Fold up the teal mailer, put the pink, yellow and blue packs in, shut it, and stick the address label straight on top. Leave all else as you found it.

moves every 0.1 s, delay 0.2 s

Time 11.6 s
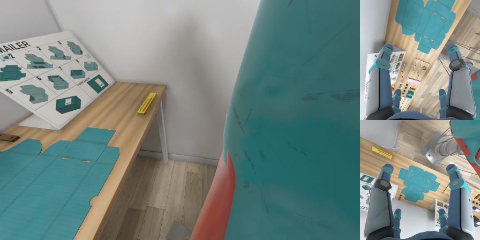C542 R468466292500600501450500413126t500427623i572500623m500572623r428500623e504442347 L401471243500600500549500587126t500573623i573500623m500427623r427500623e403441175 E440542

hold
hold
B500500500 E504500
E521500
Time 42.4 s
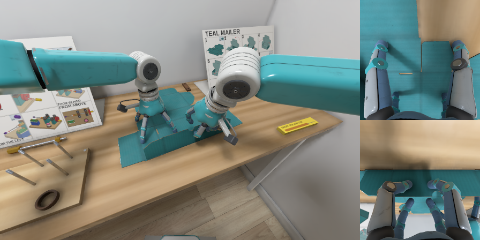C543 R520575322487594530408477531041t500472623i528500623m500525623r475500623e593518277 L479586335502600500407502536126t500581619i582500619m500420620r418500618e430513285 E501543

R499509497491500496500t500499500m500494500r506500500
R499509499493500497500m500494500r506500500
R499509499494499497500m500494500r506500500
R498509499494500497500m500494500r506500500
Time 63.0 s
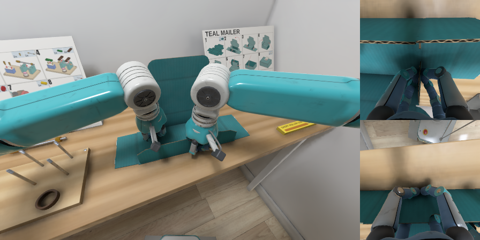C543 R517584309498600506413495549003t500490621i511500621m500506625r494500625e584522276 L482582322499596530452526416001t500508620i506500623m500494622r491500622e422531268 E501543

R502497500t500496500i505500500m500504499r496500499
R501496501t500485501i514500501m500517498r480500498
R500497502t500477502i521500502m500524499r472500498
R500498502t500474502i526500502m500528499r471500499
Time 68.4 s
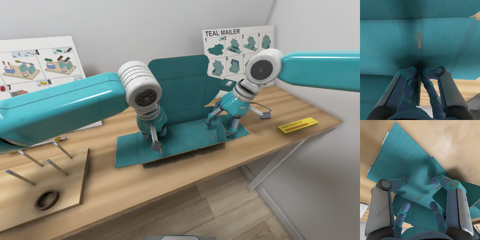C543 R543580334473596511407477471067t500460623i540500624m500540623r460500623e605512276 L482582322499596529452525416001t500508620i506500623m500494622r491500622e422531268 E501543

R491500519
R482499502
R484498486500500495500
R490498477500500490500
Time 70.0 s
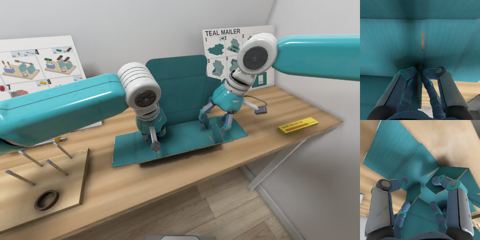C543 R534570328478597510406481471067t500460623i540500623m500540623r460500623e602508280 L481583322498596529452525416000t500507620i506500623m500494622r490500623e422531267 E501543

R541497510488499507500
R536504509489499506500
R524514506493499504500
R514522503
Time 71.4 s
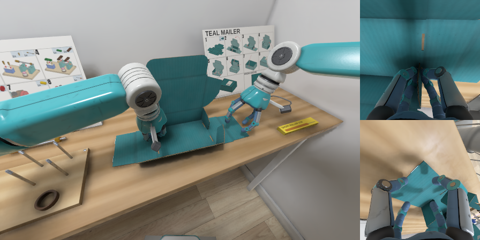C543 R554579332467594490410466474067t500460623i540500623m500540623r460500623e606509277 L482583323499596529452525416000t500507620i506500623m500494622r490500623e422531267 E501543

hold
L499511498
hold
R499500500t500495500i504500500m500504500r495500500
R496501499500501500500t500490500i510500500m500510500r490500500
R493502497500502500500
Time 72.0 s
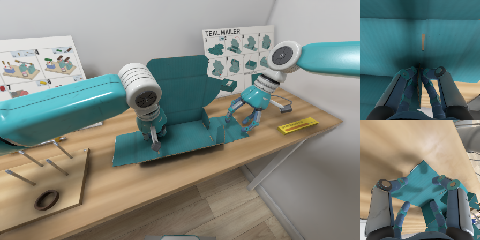C543 R554578332467594490409466474069t500459623i541500623m500541623r459500623e607509277 L482583323499596529452525416000t500507620i506500623m500494622r490500623e422531267 E501543

R495501497
hold
hold
R500500501
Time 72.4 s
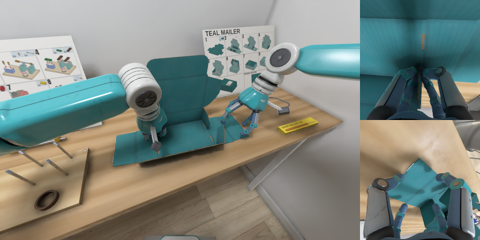C543 R552579331467594491409466476086t500450623i550500623m500550623r451500623e606510277 L482583323499596529452525416000t500507620i506500622m500494622r490500623e422531267 E501543

R500502501
R500504501
R500505500
R500505500
R500504500
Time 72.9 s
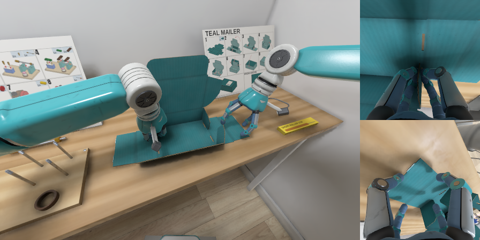C543 R552580331467594491409466476086t500450623i550500623m500550623r451500623e606511276 L482583323499596529452525416000t500507619i506500622m500494622r490500623e422531267 E501543

R500499500
Rt500498501
hold
hold
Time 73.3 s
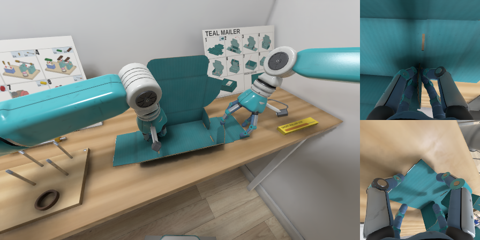C543 R552581331468594491409467476086t500450623i550500623m500550623r451500623e606511276 L482583323499596529452525416000t500507619i506500622m500494622r491500623e422531267 E501543

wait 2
R497500500t500500499
R493501499500501501500 L498512498
R492501498
R494500498
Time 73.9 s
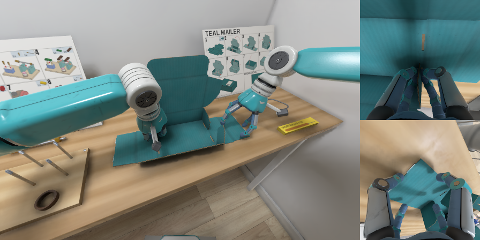C543 R551581331467594491409466476087t500450623i550500623m500550623r451500623e605511276 L482583323499596529452525416000t500507619i506500622m500494622r491500623e422531267 E501543

R495501499
R494501499t500502501
R493501498t500504501
R492501498
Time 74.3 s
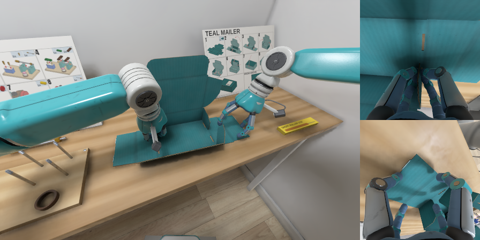C543 R549581331468594492409467477090t500447622i550500623m500550623r451500623e605511277 L482583323499596529452525416000t500507619i506500622m500494622r491500623e422531267 E501543

R491501498t500508501
R490502498t500510501
Rt500512501
R493502498t500515501
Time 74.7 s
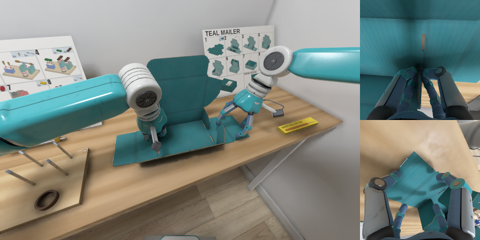C543 R548580330469595492408468477095t500442622i550500623m500550623r451500623e604511277 L482583323499596529452525416000t500507619i506500622m500494622r491500623e422531267 E501543

Rt500517501
Rt500519501
R493501498t500520500
R493499498t500522500
R493497498t500523500
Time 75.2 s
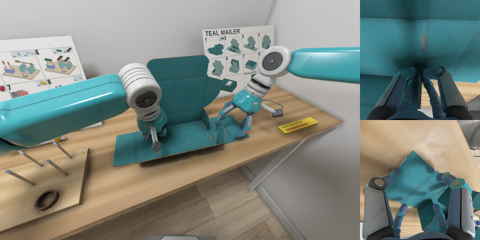C543 R548580330469595492408468477095t500442623i550500623m500550623r451500623e604511277 L482583323499596529452525416000t500507619i506500622m500494622r491500623e422531267 E501543

R493495499t500524499
R492493499t500525499
R491491499t500525498
R490489499t500526498
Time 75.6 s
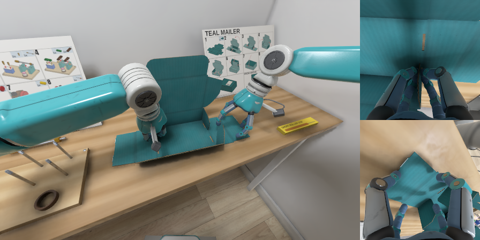C543 R548579330469595492408468477092t500444623i550500623m500550623r451500623e605511277 L481583323499596529452525416000t500507619i506500622m500494622r491500623e422531267 E501543

R488488499t500526498
R486488499t500526497
R485488498t500527497
R483489497t500527497
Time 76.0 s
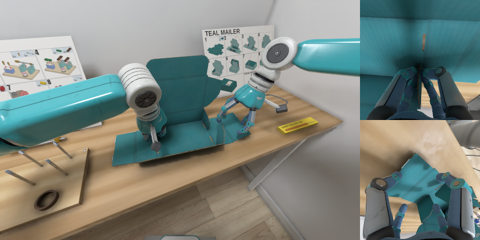C543 R548575330470595492408469477090t500446623i550500623m500550623r451500623e606509277 L481583323498596529452525416000t500507619i506500622m500494622r491500623e422531267 E501543

R481490497t500526497
R479491496t500526497
R477493496
R477496495t500516498
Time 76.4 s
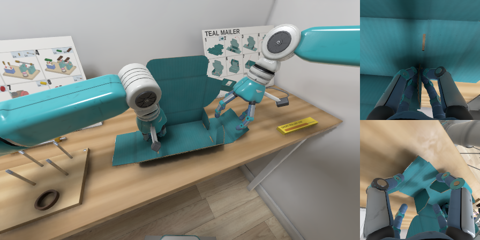C543 R544569329470595493407469478079t500458622i550500623m500550623r451500623e606507279 L481583323499596530452525416000t500507619i506500622m500494622r491500623e422531268 E501543

R484497497t500500501
R490494498t500483503
R498489501t500479503
R508486503t500482502
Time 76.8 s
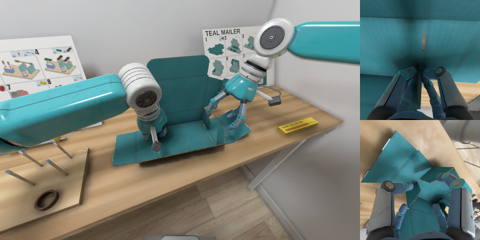C543 R537567327467594492409466477065t500471621i550500623m500550623r451500623e604508279 L482583323499596529452525416000t500507619i506500622m500494622r491500623e422531267 E501543

R523494506
R534507508
R531521507499500502500
R521530506499500504500
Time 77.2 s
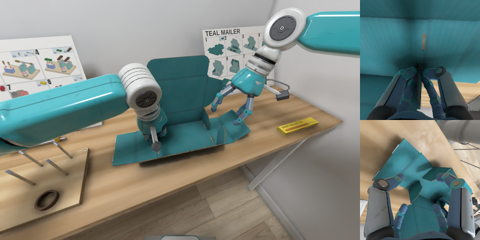C543 R545565329467594492409466477086t500450624i550500623m500550623r451500623e608506278 L482583323499596529452525416000t500507619i506500622m500494622r491500623e422531267 E501543

R505529502499500504500
R492523498499500503500
R482510496499500505500
R479497496499500506500
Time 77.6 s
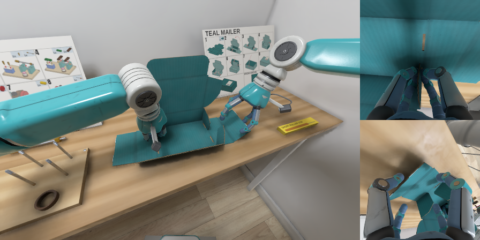C543 R548577329461592490411460477087t500450624i550500623m500550623r451500623e607512275 L482583323499596529452525416000t500507619i506500622m500494622r491500623e422531267 E501543

R481488496499500505500
R482484495498500504500
R483482496499500504500
R483481497499500504500e500495504
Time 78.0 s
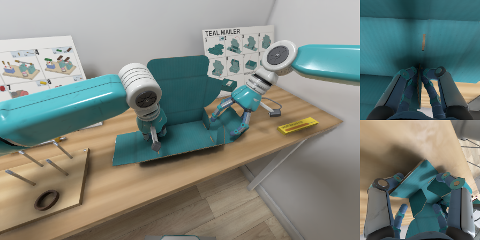C543 R540573327455588488414453478088t500449623i550500623m500550623r451500623e605513275 L482583323499596529452525416000t500507619i506500622m500494622r491500623e422531267 E501543

R483480496
R482480496
R479482495t500503499
R476484494
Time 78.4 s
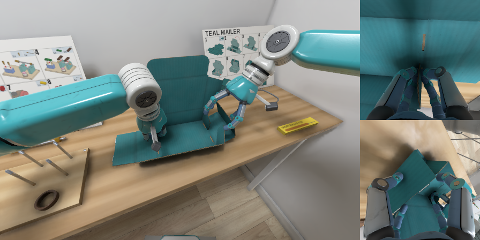C543 R532565325452587488416450479089t500448623i550500623m500550623r451500623e605510277 L482583323499596529452525416000t500507619i506500622m500494622r491500623e422531267 E501543

R475487494
R475490494t500502500
R475493494
R479496496
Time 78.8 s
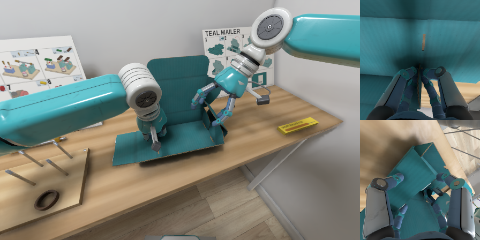C543 R522559322452587488416450478087t500450622i550500623m500550623r451500623e600510280 L482583323499596529452525416000t500507619i506500622m500494622r491500623e422531267 E501543

R500495501
R523492507t500501501
R536494510500500498500
R538499510501500496500
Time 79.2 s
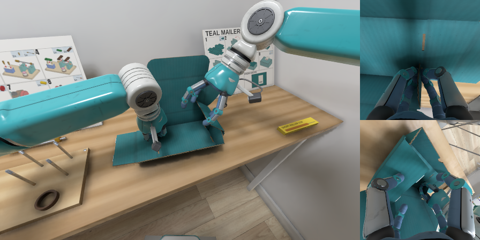C543 R519557322452587488416450478086t500451623i550500623m500550623r451500623e598509281 L482583323499596529452525416000t500507619i506500622m500494622r491500623e423531267 E501543

R538503511502500495500t500499500
R539504510501500494500
R540506508501500495500
R538508507
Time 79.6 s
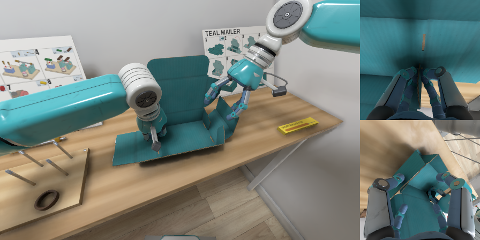C543 R538557327458590489413457478086t500450623i550500623m500550623r451500623e608505278 L482583323499596529452525416000t500507619i506500622m500494622r491500623e422531267 E501543

R532508505
R523506503
R511503502
hold
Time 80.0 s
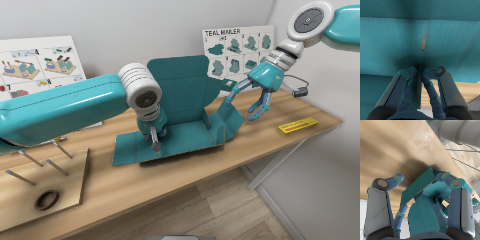C543 R552561328460591490412459477087t500450623i550500623m500550623r451500623e614505275 L482583323499596529452525416000t500507619i506500622m500494622r491500623e422531267 E501543

hold
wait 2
Rt500519500i506500500m500490500r511500500
Rt500511504r505500503
Rt500510503r512500500
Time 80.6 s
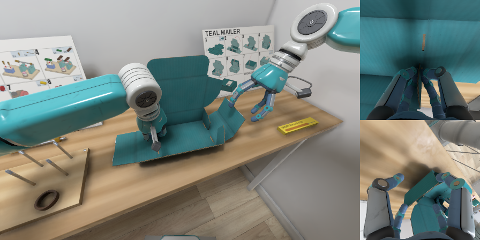C543 R553561329460591490412459477081t500454624i551500623m500548623r452500623e615505275 L482583323499596529452525416000t500507619i506500622m500494622r491500623e422531267 E501543

Rt500512501r513500498
Rt500516499r514500498
Rt500516498r513500497
Rt500516497r513500496
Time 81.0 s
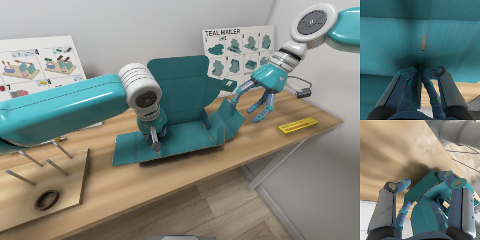C543 R553561329460591490412459477055t500472626i555500623m500540623r467500623e615505275 L482583323499596529452525416000t500507619i506500622m500494622r491500623e422531267 E501543

Rr513500496
Rr512500495
Rr512500495
Rr511500494
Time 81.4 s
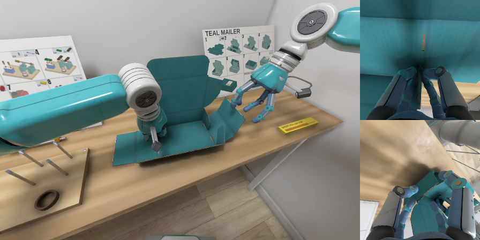C543 R553561329460591490412459477040t500487623i555500623m500540623r482500618e615505275 L482583323499596529452525416000t500507619i506500622m500494622r491500623e422531267 E501543

Rr511500493
R501500500r510500493
R505500498500504499500r510500492
R510501495500508498500r509500492e513497492
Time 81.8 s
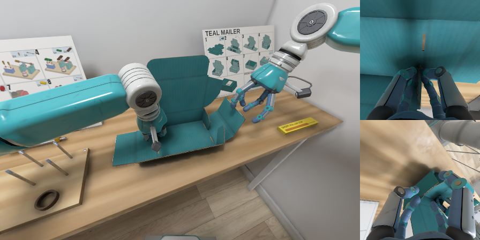C543 R553561329460591490412459477039t500488623i555500623m500540623r493500612e615505275 L482583323499596529452525416000t500507619i506500622m500494622r491500623e422531267 E501543

R516502492500513497500r509500491
R520504490501516497500r508500491
R519507489502517497500r507500491
R515512489503517496500r507500490
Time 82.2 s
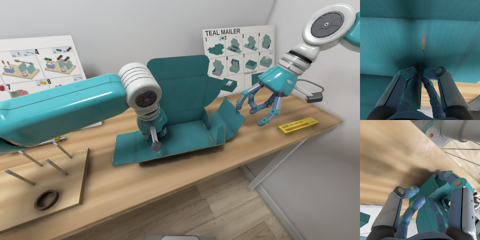C543 R559562325463593498407463493039t500488623i556500623m500540623r506500601e622504269 L482583323499596529452525416000t500507619i506500622m500494622r491500623e422531267 E501543

R507520491504514495500r506500490
R499527493506511496500r506500490
R489523492506510503500r505500490
R482515490506509510500r504500490
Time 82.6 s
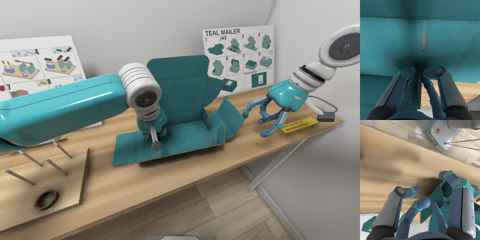C543 R563571321470595512406468511039t500488623i556500623m500540623r513500589e626507262 L482583323499596529452525416000t500507619i506500622m500494622r491500623e422531267 E501543

R479509489507509514500
R478506489506509515500
R479503490503509512500
R480499492501509509500
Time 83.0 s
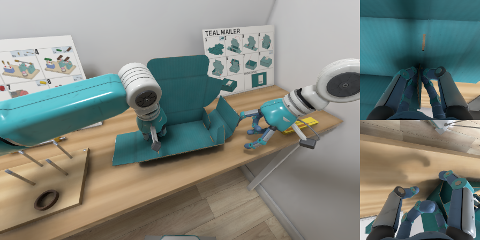C543 R554576317456586526416450520039t500488623i556500623m500540623r517500580e627516252 L482583323499596529452525416000t500507619i506500622m500494622r491500623e422531267 E501543

R481497493500510508500
R482497494499510507500
R486498498498507504500
R489499503499505503500
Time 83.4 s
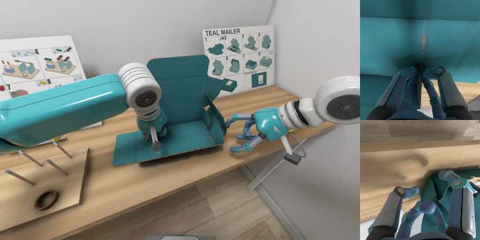C543 R545575313450580534427440532038t500488623i556500623m500539623r517500579e624522246 L482583323499596529452525416000t500507619i506500622m500494622r491500623e422531268 E501543

R492499509m500502500
R495499512m500504500
R497500513m500506500
R496500512i501500501m500506501
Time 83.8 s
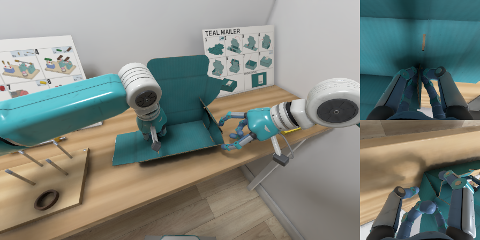C543 R542575316449578535430438536038t500488623i556500623m500539623r517500579e621524248 L482583323499596529452525416000t500507619i506500622m500494622r491500623e422531268 E501543

R496498511502498500500m500505501
R496496510504495500500
R496495508507490501500i498500501m500501501
R494493506508486501500i497500501m500498501
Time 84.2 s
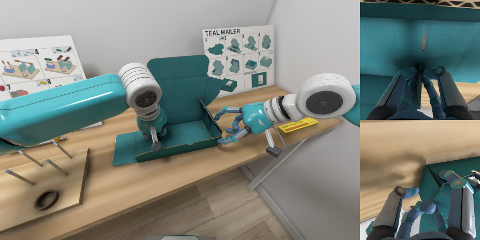C543 R540574321447577536429437531041t500488623i558500623m500542623r517500579e619524251 L482583323499596529452525416000t500507619i506500622m500494622r491500623e422531268 E501543

R491494503506484500500i495500500m500495500
R489495503504482500500m500493499
R488498503499482498500i497500499m500494498
R487501504496483496500
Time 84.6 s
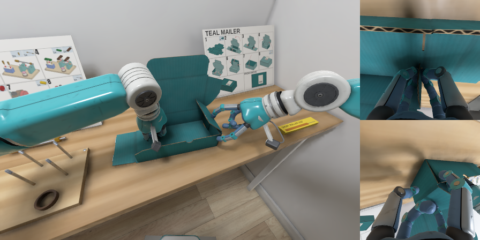C543 R536572322439574529425434507037t500488623i555500624m500538623r517500579e620519257 L482583323499596529452525416000t500507619i506500622m500494622r491500623e422531268 E501543

R487502503494486492500
R490502501494490488500
R493502501496495484500
R495502501497499482500i503500500m500508502
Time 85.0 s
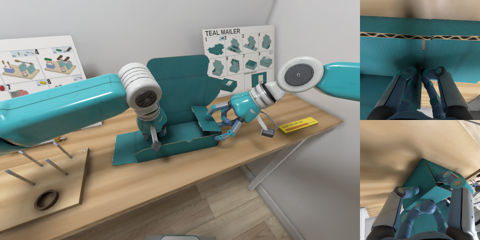C543 R532572323443582510418443495033t500488623i554500623m500534622r517500579e613515268 L482583323499596529452525416000t500507619i506500622m500494622r491500623e422531267 E501543

R495501500498500481500t500501500i505500501m500511502
R496502500499500481500t500502500m500513501
R496503500499501481500i501500500m500511500
R495503500498501481500t500503500i498500500m500506500
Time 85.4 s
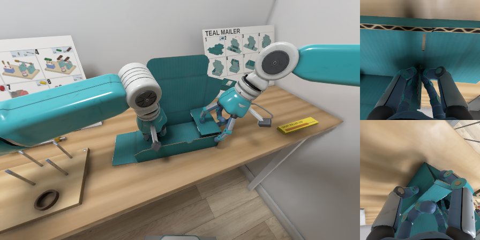C543 R531573323468594507405468495043t500488623i559500624m500543623r517500579e606510277 L482583323499596529452525416000t500507619i506500622m500494622r491500623e422531267 E501543

R496503500498501481500t500504499m500497500
R496504500499501483500
R497503501499501489500
hold
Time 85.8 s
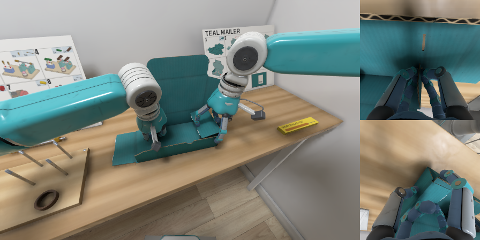C543 R531574323495600505400495497045t500488624i558500623m500547623r517500579e594507284 L482583323499596529452525416000t500507619i506500622m500494622r491500623e422531267 E501543

hold
L498511498
L498508498497500500500
L498504499495500499500
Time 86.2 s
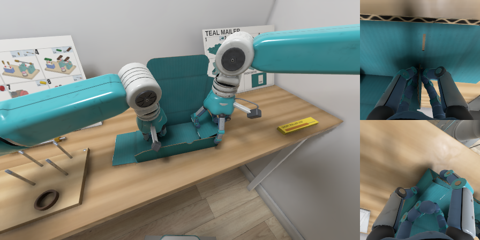C543 R530574323499600505400499497044t500489624i558500623m500546623r517500579e592506285 L482583323499596529452525416000t500507619i506500622m500494622r491500623e422531267 E501543

L498500499495500499500
L498498499495500499500
Rt500498499i497500500 L499498499
R500499499t500497499i495500500m500498500
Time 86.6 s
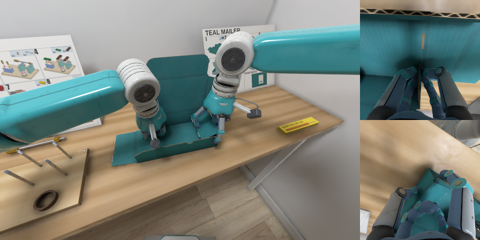C543 R530574323499600505400499497043t500490624i558500623m500545623r517500579e592506284 L481582322500597523453520414001t500508620i506500623m500494623r491500623e422530268 E501543

Rt500496498i495500499 Lt500498499i488500493m500511494r510500494
Rt500498499i495500499m500498500
Rt500501501 Lt500497499
Ri500500501
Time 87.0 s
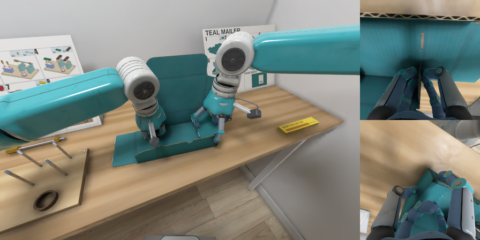C543 R530574323498600505400499498045t500486622i554500623m500544623r517500579e592506284 L481582322501598522453520414001t500508620i506500623m500493623r491500623e422530268 E501543

L500499499
L500499498
Rt500503499i502500500m500498500
Rt500504499
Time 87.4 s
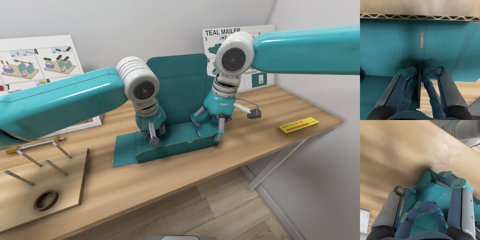C543 R530574323498600505400499498044t500487624i555500623m500544623r517500579e592506284 L481582322501598522453520414001t500508621i506500623m500493623r491500623e422530268 E501543

Rt500505498m500497500
Rt500505498
Rt500504498
Rt500503499
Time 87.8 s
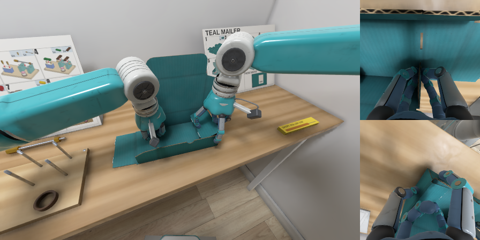C543 R530574323499600505400499498041t500489623i556500623m500544623r517500579e592506284 L481582322501598522453520414001t500508621i506500623m500493623r491500623e422530268 E501543

L500498499
Lt500496498m501511494r509500495
hold
hold
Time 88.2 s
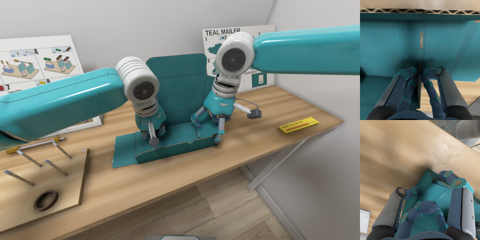C543 R530574323499600505400499498040t500490623i556500623m500543623r517500579e592506284 L481582322500598522453520414001t500508621i506500623m500493623r491500623e422530268 E501543

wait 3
L501498499
hold
hold
Rt500499500i498500500
